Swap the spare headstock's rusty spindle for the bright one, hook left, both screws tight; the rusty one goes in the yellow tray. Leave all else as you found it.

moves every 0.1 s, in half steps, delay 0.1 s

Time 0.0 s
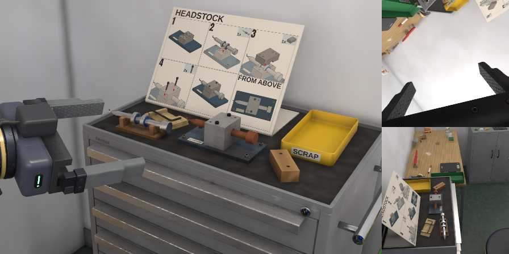C525 R480563380582513556448473581110e383519407

hold
B503496500
B510487500
B519475500
B527465500
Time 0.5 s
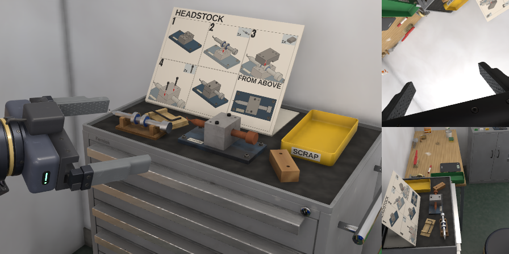C525 R484563385582513556448473581110e388519411

B532458501
B533457501
B530461500
B524468500
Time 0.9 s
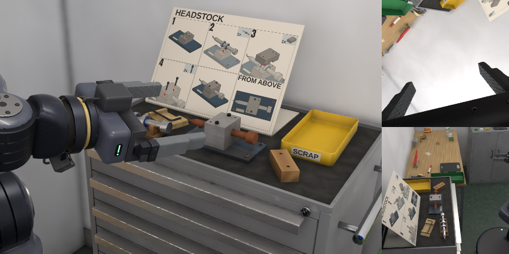C525 R499563400582513556448473581110e400519424

B517477500
B508489500
hold
hold
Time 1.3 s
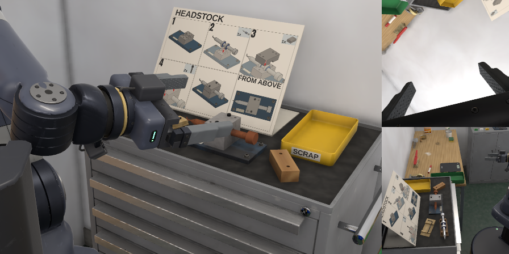C525 R506563407582513556448473581110e409519433

hold
hold
R500502510494494501460
R496506524486486499460
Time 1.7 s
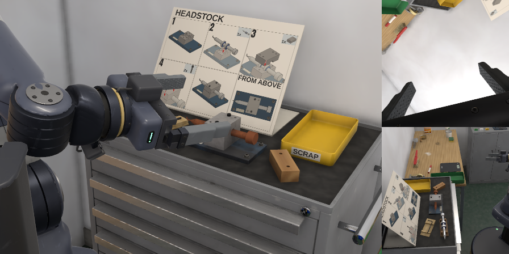C525 R506563408581514557447474581108e409519433

R492512541474476496460
R490516557464464495460
R486518573454454493460
R484520583449448490460
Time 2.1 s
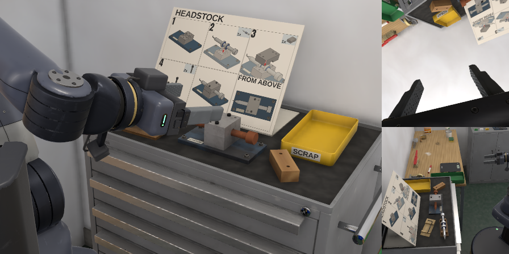C525 R503566420564528571427497568072e402519425

R483520586448444485460
R484518585451442482460
R484516583453440480460
R484516583456438477468
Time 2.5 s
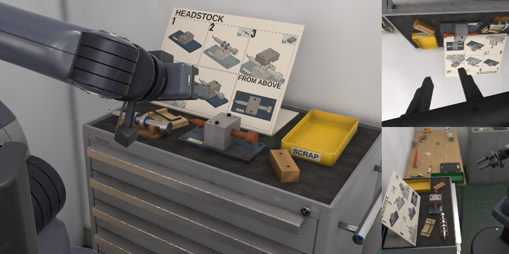C525 R500570438536551578407526526036e399517407

R485516581459438476500
R484516583461436474500
R485516579465438473500
R486516577468438470500
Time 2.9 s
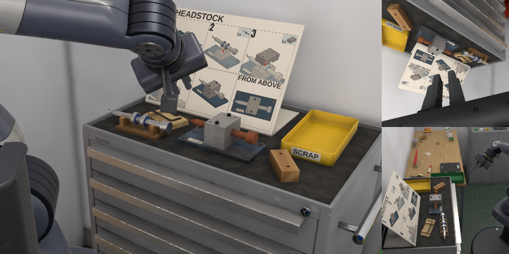C525 R496574455511569571415544471013e410512393

R484516576470436470500
R484516576472434471500
R486518577475432469500
R486520577475430467500
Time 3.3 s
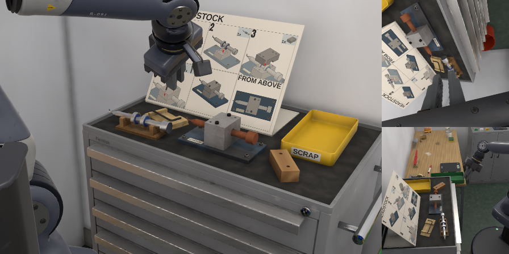C525 R493578472496583556453548426013e426509393

R484522574479432468500
R485522572480434471500
R485524572481432469500
R485526572483430469500
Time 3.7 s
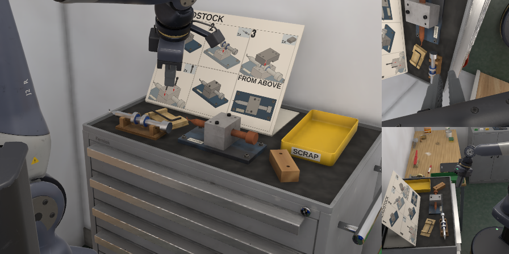C525 R490582486492591540501540409013e437508401

R483526572485430470500
R483528570485430468500
R485530570487428468500
R485532570489430470500
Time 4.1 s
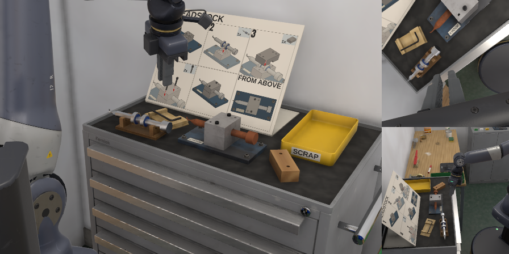C525 R487589501497597525556522420013e446510415

R485536572487428468500
R483536570489428469500
R485536569491428469500
R486538567491428469500
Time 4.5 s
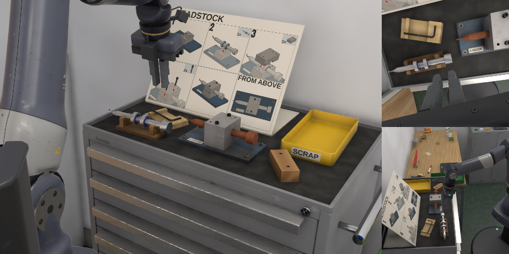C525 R484596517507598517593499462013e449514430

R484538564491432469500
R484540564493432469500
R487538563493434471500
R488538559493438471500
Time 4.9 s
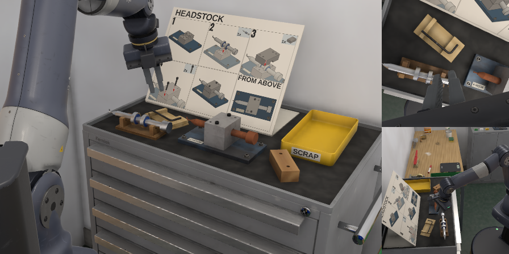C525 R481607534522596517594475521013e448521446

R488534551496444474500
R489530545497450477500
R492520531498466483500
R496512517498480491500
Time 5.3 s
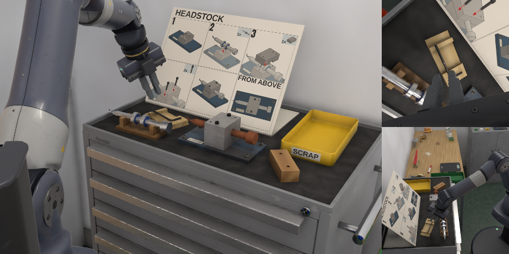C525 R479613543529593523577463552013e447525452

R498504508499490496500
hold
R500498498
hold
hold
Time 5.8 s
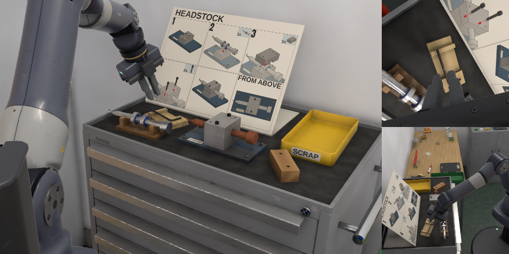C525 R479614545531592524572461557013e446526454

hold
R501498496
R501496496
hold
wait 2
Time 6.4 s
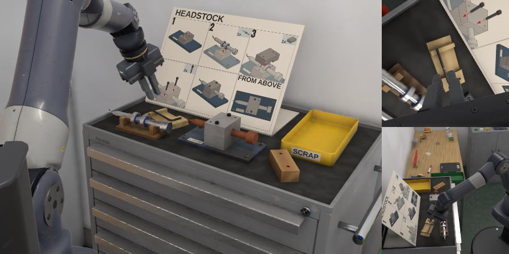C525 R479614544531592524572461557013e446526453

R502510499
R506522501
R509536504502498500500
R511544505
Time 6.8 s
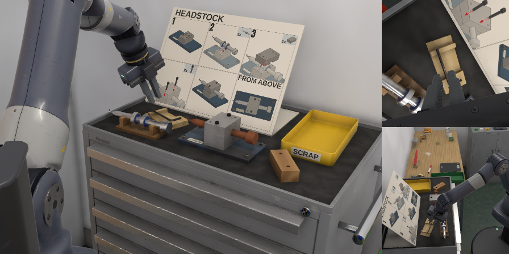C525 R480618545530592524572461557013e447527455

R511546505500498500500
R511540505
R511532505
R509524504
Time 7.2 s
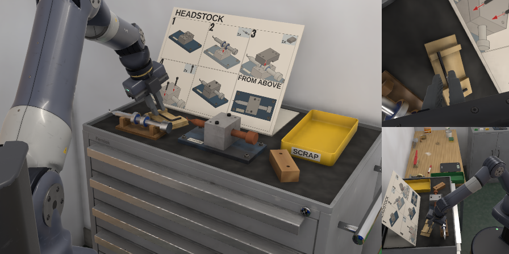C525 R482627546530592525571461558013e448530458

R505516503
R503510503
hold
hold
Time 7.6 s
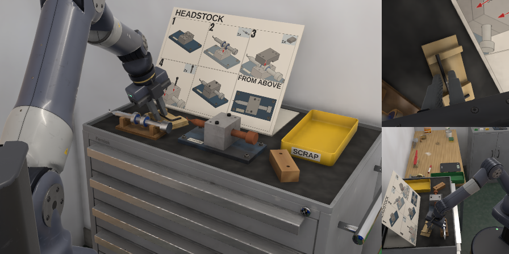C525 R483630547530592525572461558013e449533461

R500500498500500500487
hold
hold
hold
hold
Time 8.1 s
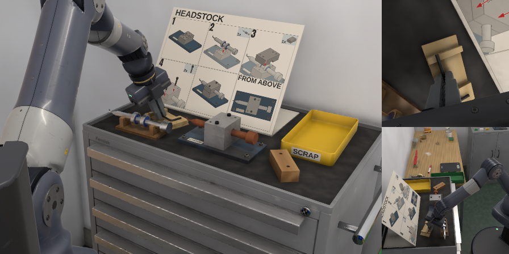C525 R483630547530592525571461558004e449533461

hold
R500492498
R500482498
R505470497499508506500
R511462497493520513500
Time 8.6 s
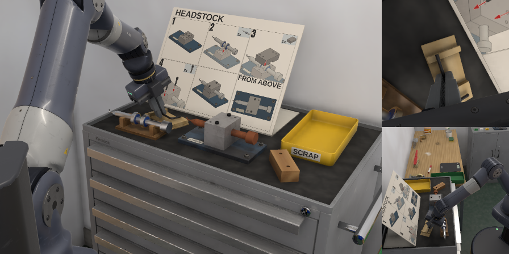C525 R484627547529593523573463557004e450532460

R524462495486538523500
R535468492483554535500
R544472488483564543500
R551472486486568548500
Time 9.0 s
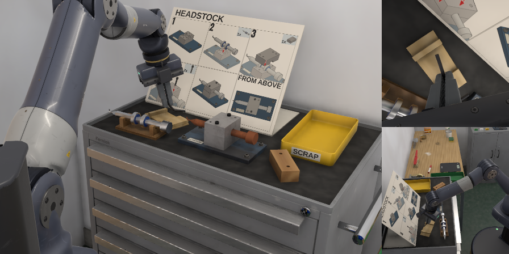C525 R489621546515599507593483533004e454536463

R558474483494570550500
R559474477500570549500
R563474470509570549500
R566474465515568549500
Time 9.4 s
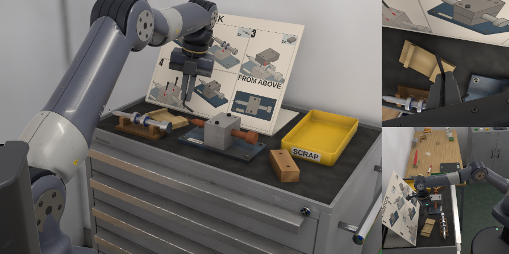C525 R503614541477597508594524474004e473546464

R566474456520570546500
R565474452525570543500
R563474443532570539500
R563476437537570534500
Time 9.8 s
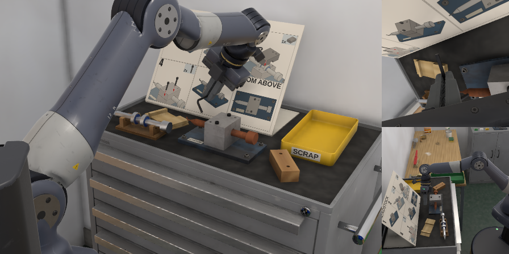C525 R517609531460581543556558441004e483537448

R558478430540572528500
R551480426544570523500
R541482424545568517500
R535484424543564510500
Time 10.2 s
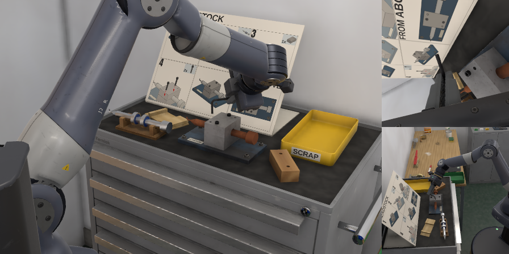C525 R528605516482554582512584447004e480524429

R522490442532550506500
R513496462520532503500
R506498485510516500500
R501498494
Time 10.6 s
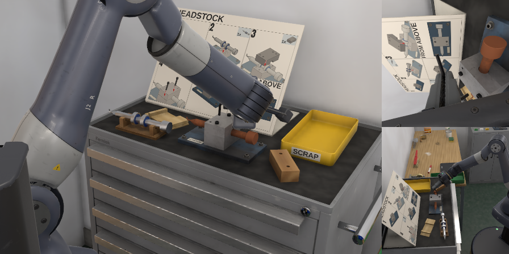C525 R532603507506539592498592461004e476520423

hold
hold
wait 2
R498500501
R497500503
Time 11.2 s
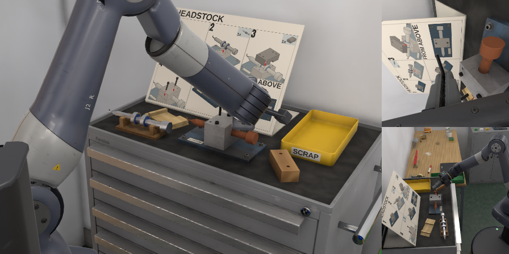C525 R532603507506539592498592462004e476520423

hold
hold
hold
R494502490496500499500
R492504482490502500500
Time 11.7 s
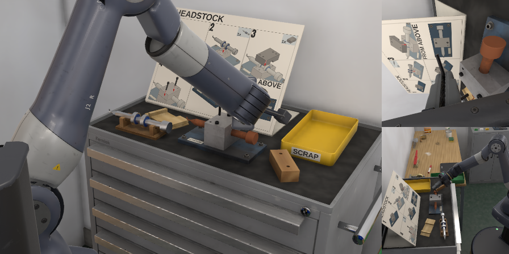C525 R531603507506539592498592461004e475520423

R491504479488504499500
R490504481490504498500
R494506492494502499500
R500508502
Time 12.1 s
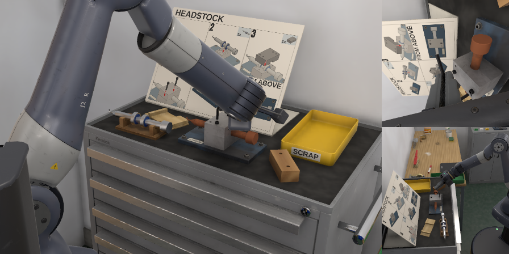C525 R530604503508545589498589455004e472518421

R501508506
R501504504
R501502502
R500502502
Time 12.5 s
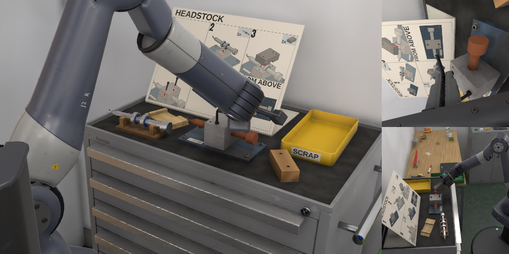C525 R530606504508546588497589454004e473519422

R500502502
R500504500500502500500
R499506496500512500500
R498502491500518500500
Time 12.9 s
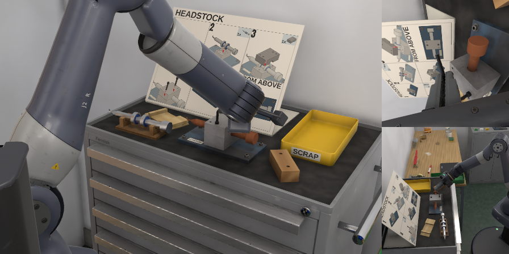C525 R530607504508546588497589454004e473519422

R499502498499504498500
R499502506498484500500
R500504510500474500500
R498504510500474498500
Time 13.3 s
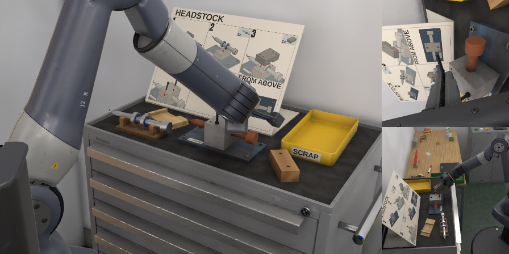C525 R530607504508546588497589454004e475520422

R498504508499484498500
hold
hold
R498504500500498500510
